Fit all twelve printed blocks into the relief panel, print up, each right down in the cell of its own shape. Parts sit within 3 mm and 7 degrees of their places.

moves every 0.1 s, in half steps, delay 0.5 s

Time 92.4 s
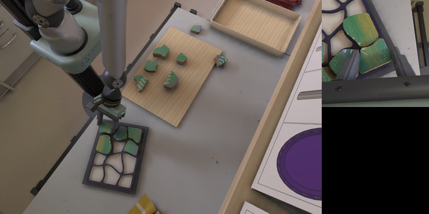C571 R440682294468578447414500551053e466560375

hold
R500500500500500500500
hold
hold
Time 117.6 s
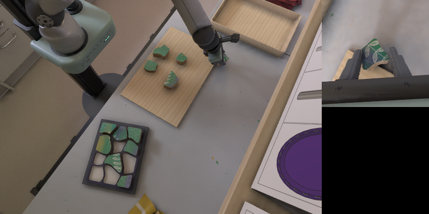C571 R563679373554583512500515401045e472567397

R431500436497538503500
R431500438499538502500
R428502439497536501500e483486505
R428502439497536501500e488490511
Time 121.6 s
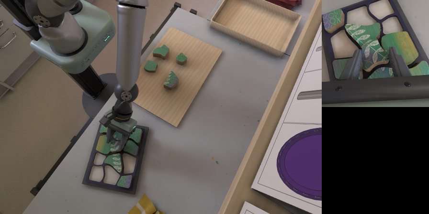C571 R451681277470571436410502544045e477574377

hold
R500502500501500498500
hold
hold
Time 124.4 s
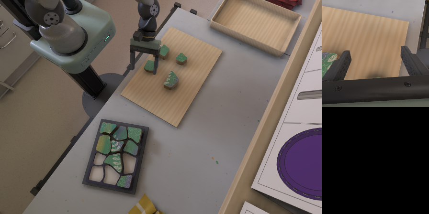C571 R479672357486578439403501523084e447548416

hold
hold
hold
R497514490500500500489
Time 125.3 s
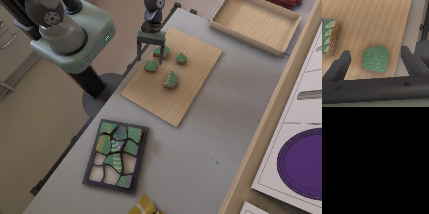C571 R482678367487579440402500521084e451553421

R500508500
hold
hold
hold
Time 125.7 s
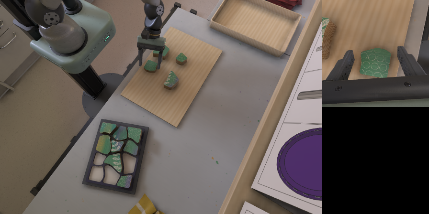C571 R482685365487579440402500521073e456559423

R500500500500500500468
hold
hold
hold
R500488500
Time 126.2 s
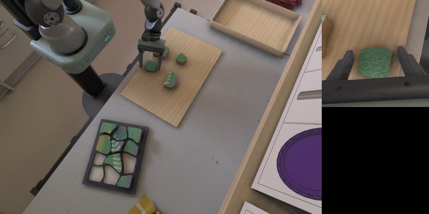C571 R482687365487579440402500521073e457560424

R500468500
R496450492503496499500
R491440478504490499500
R485446457507480498500
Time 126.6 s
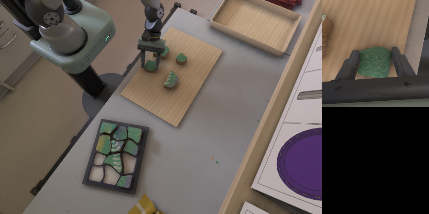C571 R482687365487579440402500521054e457560424

R478462437511472498500
R473480427513468498500
R472492422515466501500
R473498425512464502500
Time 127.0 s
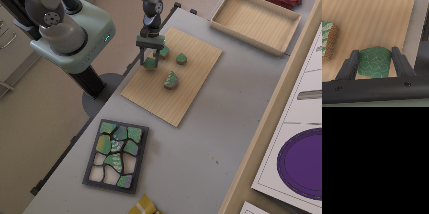C571 R481677363489580441402500518054e449551418

R471500424512464502500
R471500424512464502500
R470500422510464501500e531514479
R470500422508464503500e541522474
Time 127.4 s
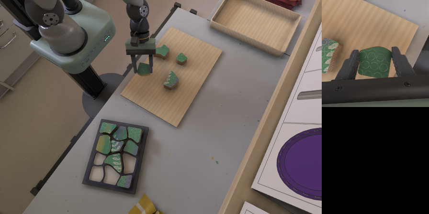C571 R475672347503586448400500494054e441542406

R471500420506464502500e544524460
R471500420506464502500e541524444
R471500420503462503500
R471500420501462503500
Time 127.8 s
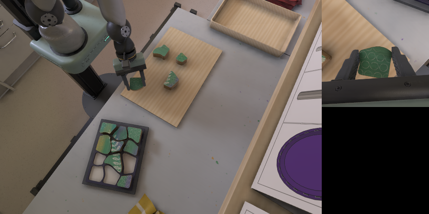C571 R469672330515590459406500467054e445542400

R471500420500464500500
R468500421499464497500
R468498421498462495500e513528409
R470498422496462494500e506530409
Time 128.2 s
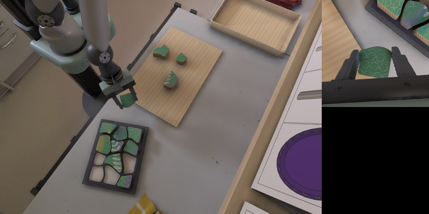C571 R462672312523592468419500441054e454548388

R470500422494464494500e497530406
R468500423494464492500e489530405
R468498423495464490500e481534404
R469498426496466488500e472536405
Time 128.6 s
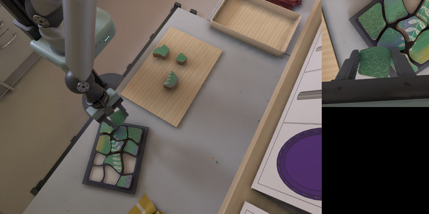C571 R455672295532591476439501421054e458553368

R469500426496466486500e465538405
R469504426496466486500e461544406
R470510428498466487500e456552408
R473516433498468487500e454556414
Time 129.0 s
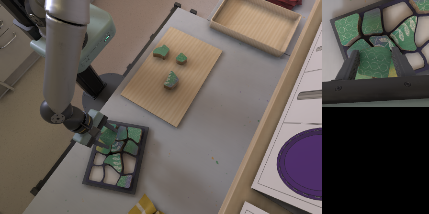C571 R448672278544588483464500407054e455560347

R474524442498472487500e457558423
R481528457500480489500
R492530476500490494500
R497524490
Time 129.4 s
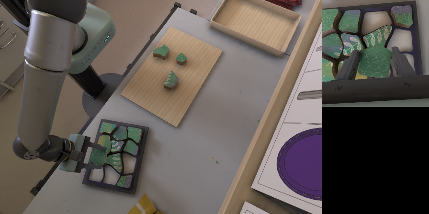C571 R441673261555583495490500401054e447570327

R499510497
hold
hold
hold
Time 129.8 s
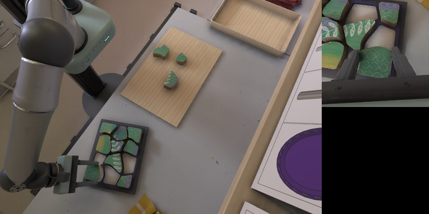C571 R437679252562579504506501400054e439581313

R500510500
R498520499497498501500
R498522499
R500518500500500500500
R500514500
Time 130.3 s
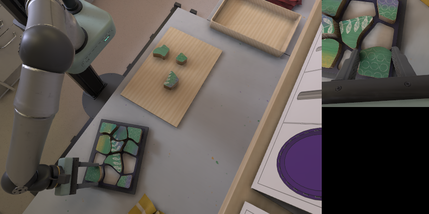C571 R437680252562579504506500400054e439582313

R500512500
hold
hold
R500504500500500500531
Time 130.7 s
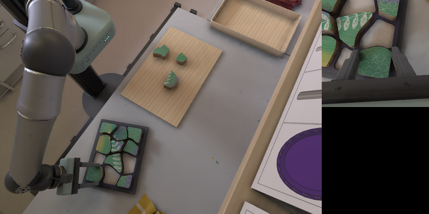C571 R436684251561579503507499400054e439585311

hold
hold
hold
hold
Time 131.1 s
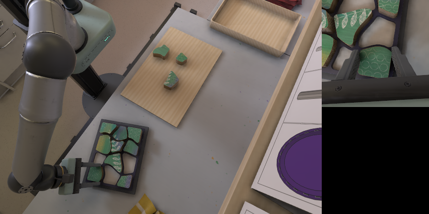C571 R436686251562579504506500400054e439585311

hold
R499478502
R501456503e507474517
R511446517499506502500
R526446535501512504500
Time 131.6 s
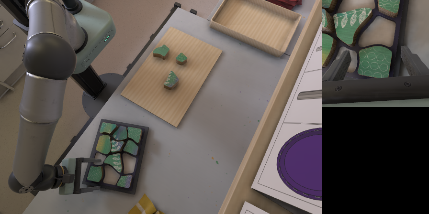C571 R436686251562579504506500400085e439586311

R541456559500518506500
R553474574499522508500e549436589
R558488582501526509500e551446596
R559498584503528510500e542452597
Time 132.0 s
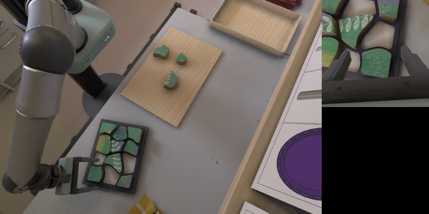C571 R437679253561579502504500400085e440580315

R559500584504528508500e533454599
R559500584502526507500e527458598
R559500584502526507500e520462600
R559502584502526505500e512464599
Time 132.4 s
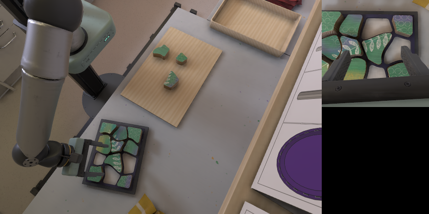C571 R448672268556582492488499401085e450566333

R559502584502528505500e504468599
R559500584501528503500e496470596
R559498584501526503500e491474592
R559500586501526503500
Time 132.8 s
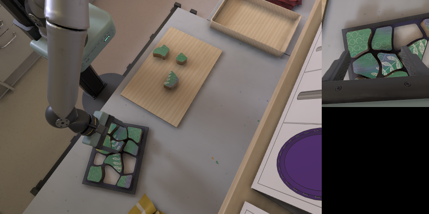C571 R462672287549585483467500406085e456557355

R559500586500528500500
R559500586499528497500
R559500584499528497500
R559502584498526499500
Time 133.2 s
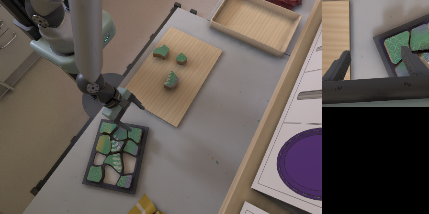C571 R475672305542587474448500415085e456550377

R558500584498526499500
R558500584499526497500
R551504573497524497500
R540512561496520499500
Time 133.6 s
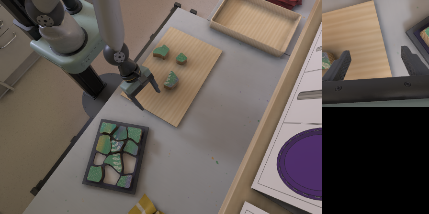C571 R488672325536586465430500428085e452547395

R528518542498512499500
R516520520500506500500
R506512506
R500504500
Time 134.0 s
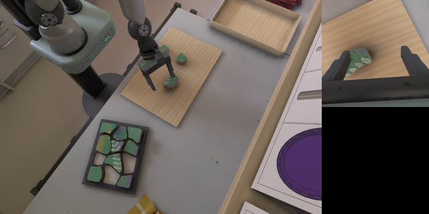C571 R500672342530585457418500443085e451549409

hold
hold
R505512493
R508526488
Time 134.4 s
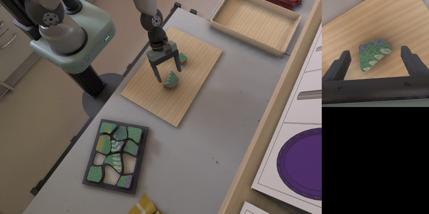C571 R504676348527585454414500449085e453552414

R507532492
R503532499
R500524500
R500516500
